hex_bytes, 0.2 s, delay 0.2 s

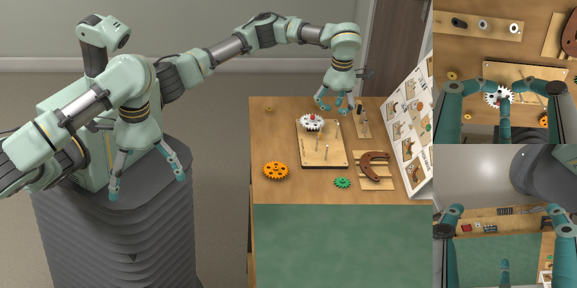R -163 852 968, 0 100 0, 59 0 81, 142, tips 0 -82 147, 71 41 147, -71 41 147. L 344 1076 1500, 0 100 -1, 57 0 -82, 26, tips 0 21 133, 18 -10 132, -18 -11 133. Base. Camera 1163, 0 63 78, 100 1 0

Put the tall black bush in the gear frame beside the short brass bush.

80080080080080080000080080080080080080080080080097E81383A8067EC637D1D800800800800800800800800800800800800
